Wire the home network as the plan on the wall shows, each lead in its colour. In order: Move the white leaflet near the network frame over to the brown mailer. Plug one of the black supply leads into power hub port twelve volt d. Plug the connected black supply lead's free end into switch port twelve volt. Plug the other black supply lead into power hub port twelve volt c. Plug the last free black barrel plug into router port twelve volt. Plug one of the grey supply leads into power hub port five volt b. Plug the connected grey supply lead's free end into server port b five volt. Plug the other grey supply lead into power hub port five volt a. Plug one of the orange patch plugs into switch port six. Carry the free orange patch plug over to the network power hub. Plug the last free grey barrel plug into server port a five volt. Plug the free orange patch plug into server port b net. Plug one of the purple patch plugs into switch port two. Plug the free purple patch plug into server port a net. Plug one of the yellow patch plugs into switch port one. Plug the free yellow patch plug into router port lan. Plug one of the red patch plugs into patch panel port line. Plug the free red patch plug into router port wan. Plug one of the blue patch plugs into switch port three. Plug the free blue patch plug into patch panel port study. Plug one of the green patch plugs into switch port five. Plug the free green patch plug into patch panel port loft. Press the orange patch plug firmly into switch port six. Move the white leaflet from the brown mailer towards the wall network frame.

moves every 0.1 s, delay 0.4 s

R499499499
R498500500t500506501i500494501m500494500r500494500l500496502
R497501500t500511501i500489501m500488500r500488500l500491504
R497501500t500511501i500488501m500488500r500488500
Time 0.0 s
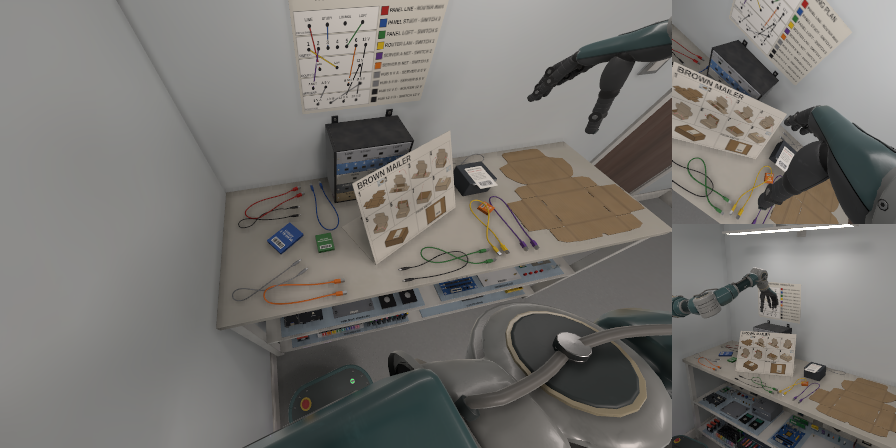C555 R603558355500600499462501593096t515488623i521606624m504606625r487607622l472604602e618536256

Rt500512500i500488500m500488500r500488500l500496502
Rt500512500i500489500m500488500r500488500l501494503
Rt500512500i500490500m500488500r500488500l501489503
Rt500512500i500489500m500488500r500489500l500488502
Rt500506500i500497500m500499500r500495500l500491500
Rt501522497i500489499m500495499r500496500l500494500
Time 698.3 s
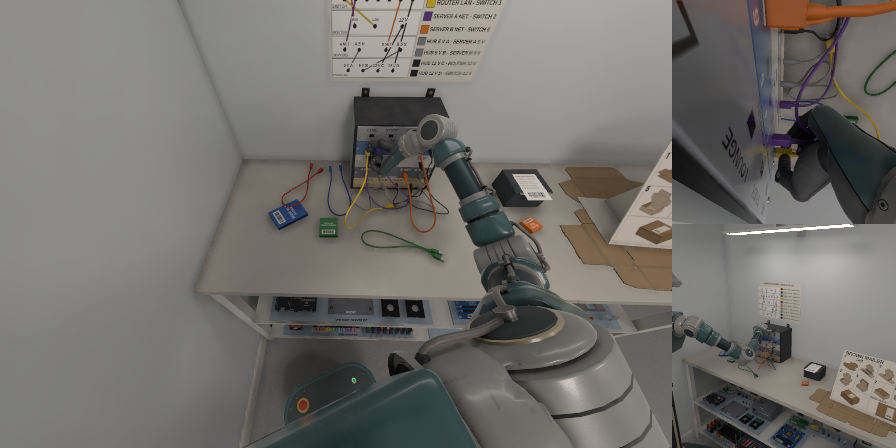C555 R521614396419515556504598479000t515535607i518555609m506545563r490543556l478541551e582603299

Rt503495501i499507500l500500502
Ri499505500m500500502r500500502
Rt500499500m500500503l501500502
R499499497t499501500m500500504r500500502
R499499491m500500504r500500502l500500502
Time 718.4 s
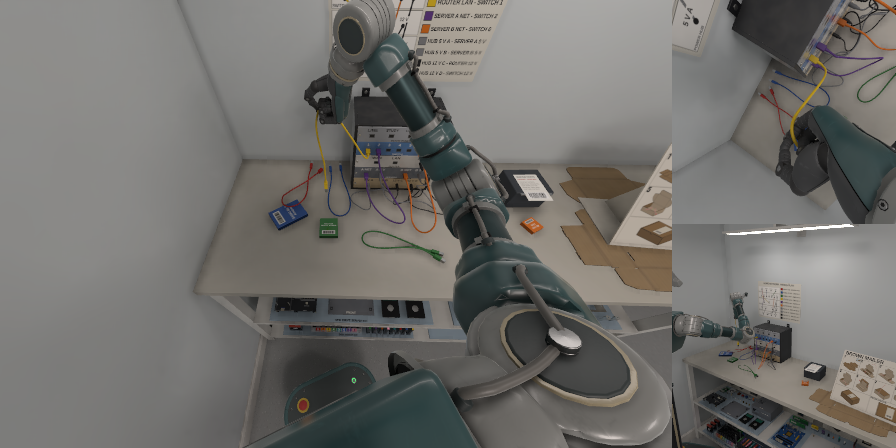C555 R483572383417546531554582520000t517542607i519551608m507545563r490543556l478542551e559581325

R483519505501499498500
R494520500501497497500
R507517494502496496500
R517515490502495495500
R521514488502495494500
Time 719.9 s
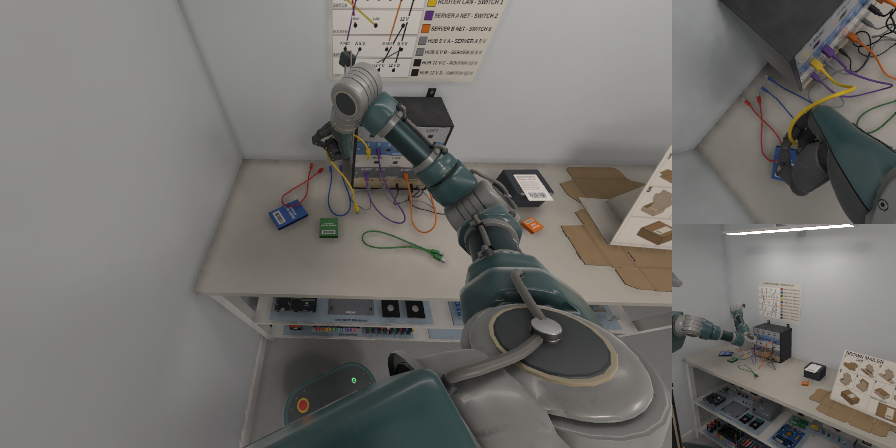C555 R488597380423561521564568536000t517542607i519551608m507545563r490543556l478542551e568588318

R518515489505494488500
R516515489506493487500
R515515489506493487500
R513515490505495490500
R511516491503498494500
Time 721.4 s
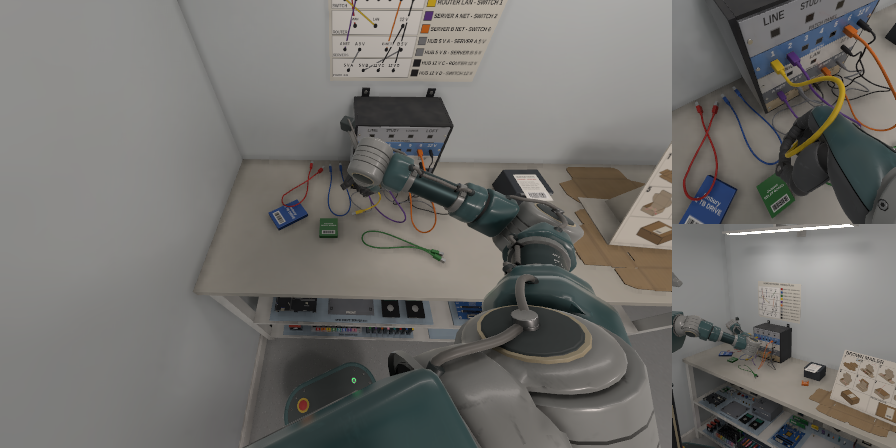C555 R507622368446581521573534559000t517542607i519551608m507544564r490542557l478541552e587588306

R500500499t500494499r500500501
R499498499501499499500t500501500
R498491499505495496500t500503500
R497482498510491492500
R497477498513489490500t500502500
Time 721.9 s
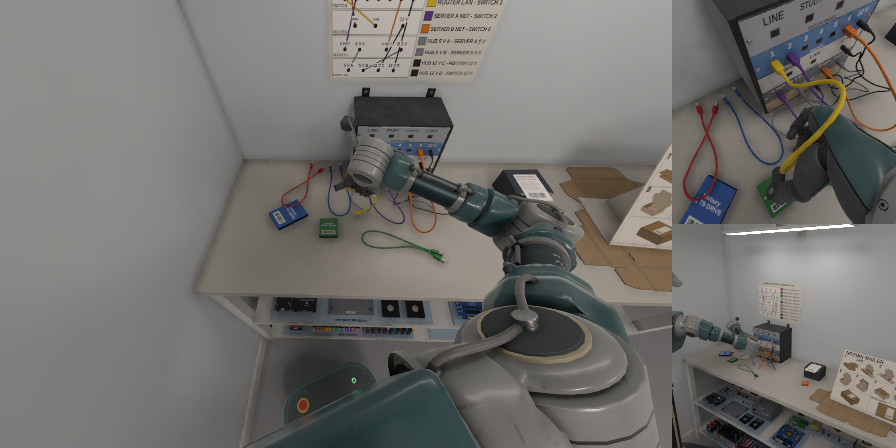C555 R507622368446581521573534559028t517516607i516575608m507543574r490540566l479539559e587588306

R496477497513488489500
R495477498513488490500
R496479498512489491500
R498485498508493494500
R499494498
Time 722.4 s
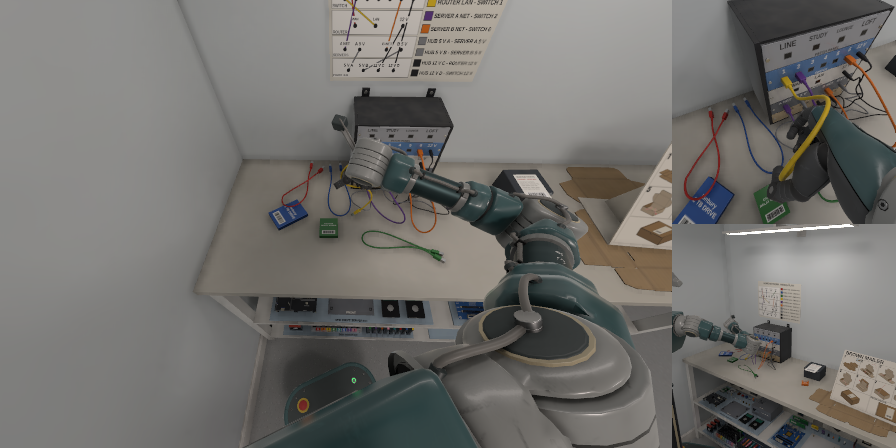C555 R506615368452584526568517571026t517519607i516575608m507543575r490540566l479539559e588586307

hold
hold
hold
R500501492500500499500t500502500i500497500
R500504484t501508500i501491500
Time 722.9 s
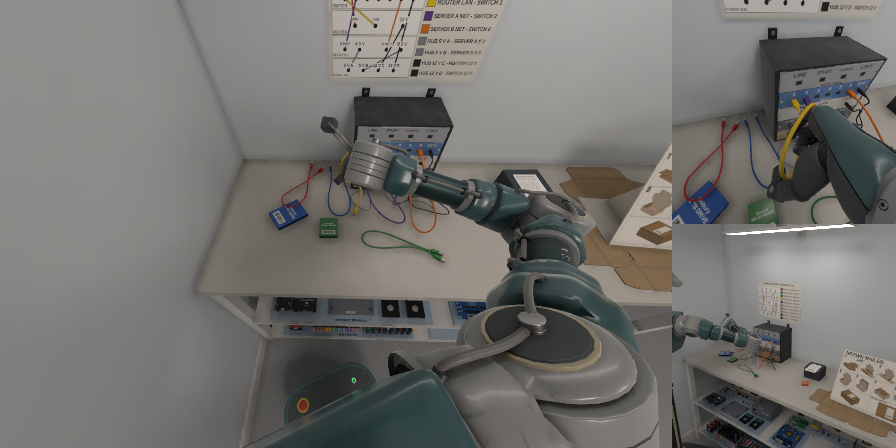C555 R505608368458585531559500581025t517519607i516575608m507543575r490540566l479539559e588583307

R501506477499500498500t500507499i500497499m500500499
R501508473498500497500t501509497i502491496m500500497r500500498l500501498
R501509472498500497500t501515494i503485493r500500497l500500497e505499496
R501511472498500497500t502516494i503484493m500500497l501500497
R502513475498500497500t502513496i502489496m500500497r500500497l501500498
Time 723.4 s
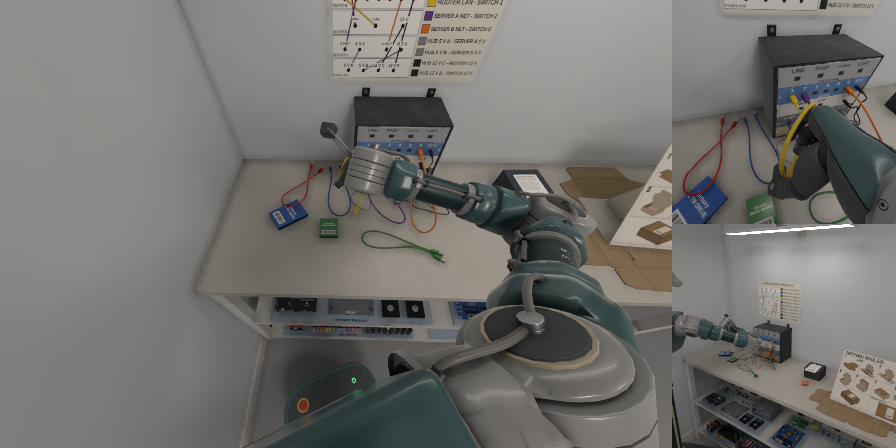C555 R506609364458585531559500581018t517524607i517569608m507543575r490540566l479539559e589583307

R502517476497500496500t501507498i501494500m500500497r500500497l501501498
R502519479496500496500t499488505i498510506m500500502r500500502l499500503
R500512488i498511506m500500505r499501504l499500503
R499504495499500499500t499490504i498510504
Rr500500502l500500502
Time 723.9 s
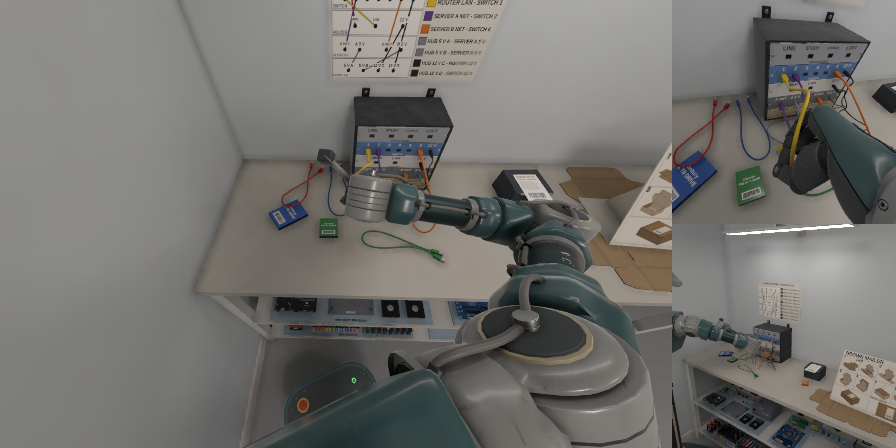C555 R507615351463588528559499581000t519541601i520554601m507544570r490540562l479539556e591585305

Ri499501500
hold
hold
hold
R506500499499503499500t500504500i501496500
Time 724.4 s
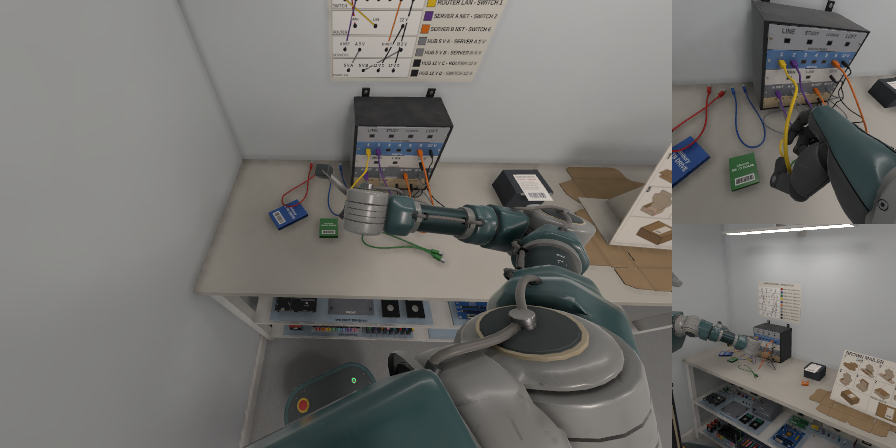C555 R507620347466590525559500580010t518530607i518565608m507544574r490541566l478539559e590587304

R513500500498506498500t501505498i501496498m500500499r500500499l501500499
R520500501497509498500t500502500i500499500m499500500r500500501l501500500
R523500502497511497500t500502499i500497499r499500500
R525502501497511497500t501508496i502491496m500500498r500500498l500500498
R525504499497511497500t500499500i500499500m500500501r500500499l500499500
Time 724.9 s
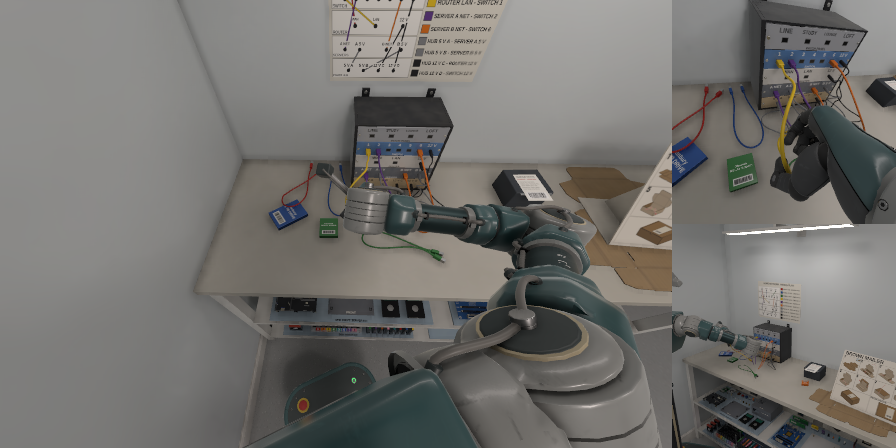C555 R509620347467591525561500579007t518531607i518563608m507544574r490540566l478539560e590587304

R524506497497511497500t500505498i500495499m500500499r500500499l500500499
R523508496497510497500t499495503i499504503m500500501r500500501l500500501
R522511495497509497500m500500501
R522512494497509497500i499504502r500500501
R521512493497509497500
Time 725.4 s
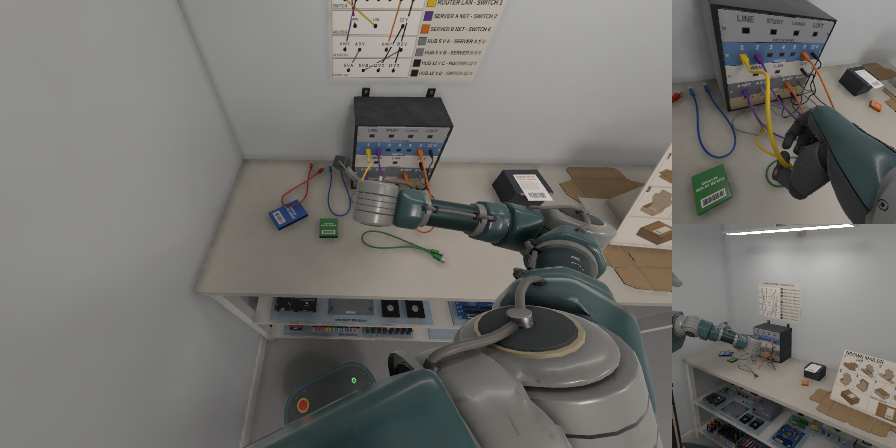C555 R522621347476594526575501566000t518536605i519557606m506543574r490540565l479539559e594584301

R520512493498508498500
R517510494498507498500t500501500
R513508495498505498500
R506504497
R502501498
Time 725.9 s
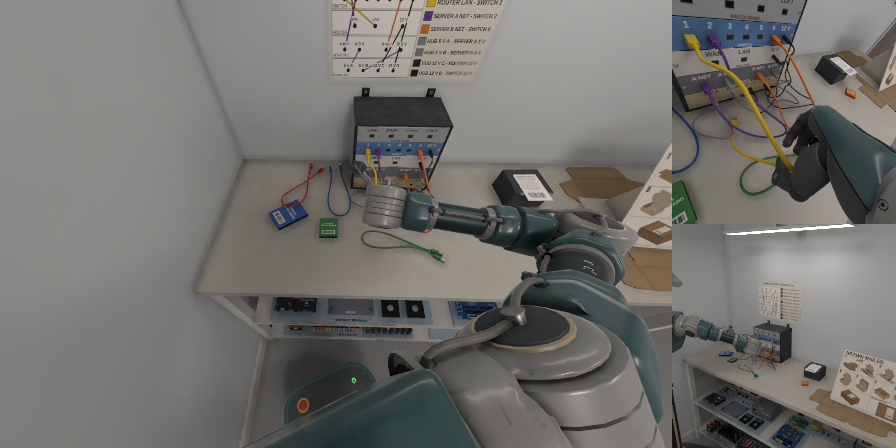C555 R533627345485596524585501553005t517532607i518560608m506543574r490540566l479539559e598582298

hold
hold
R499500498e501495501
R498502495497501501500
R496505490493501503500
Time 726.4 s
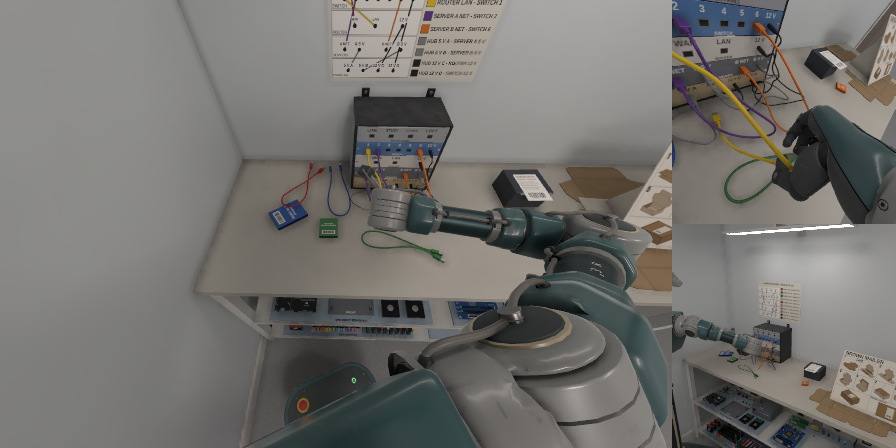C555 R538630344488597523588500548004t517533607i518560608m506543574r490540566l479539559e600581296

R494508486489501504500
R494509483486501505500
R494510483485502505500
R495512483486502505500
R495514484486501505500
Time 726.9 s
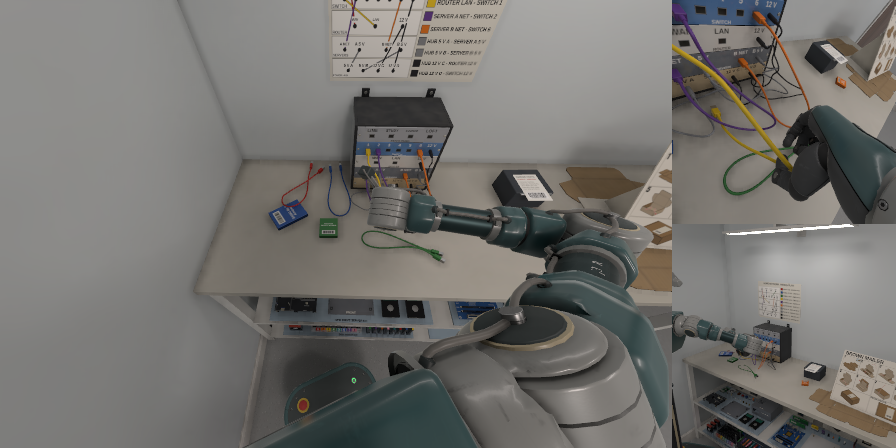C555 R537632341486598516588505547004t517533607i518560608m506543574r490540566l479539559e600580296

R496515485486501505500
R497517487487502505500t500500499
R497518488487502504500
R497519488488501504500
R496518489488501504500
